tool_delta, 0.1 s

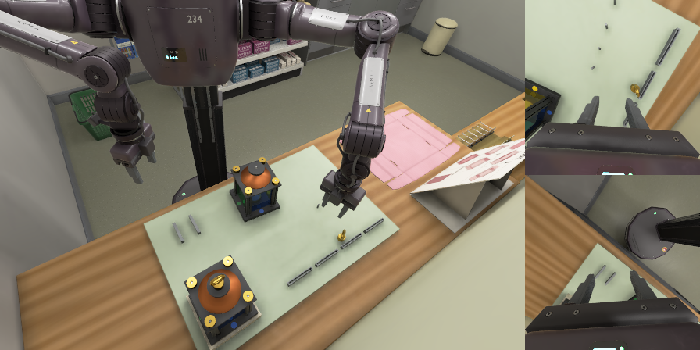R -286 581 471, 0 100 0, 23 0 97, 65. L 254 690 433, 0 100 0, 77 1 -64, 47. Base. Camera 818, 4 78 62, 100 -6 0

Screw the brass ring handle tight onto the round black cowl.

R500500500500500500500 L498548515499500463500 B500500500
